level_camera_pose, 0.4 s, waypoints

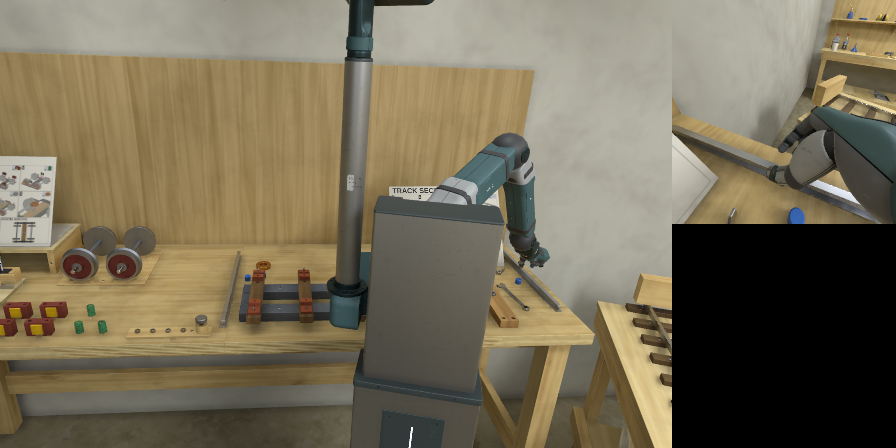R 698 732 1514, -6 82 58, 99 0 11, 14, tips 15 26 124, 15 67 126, 6 44 74. Base. Camera 781, 1 37 93, 100 -4 0
R674683628494582558599500511014t500500500i500500500m500500500 B500500500

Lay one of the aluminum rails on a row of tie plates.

R674689629494581558599500511013
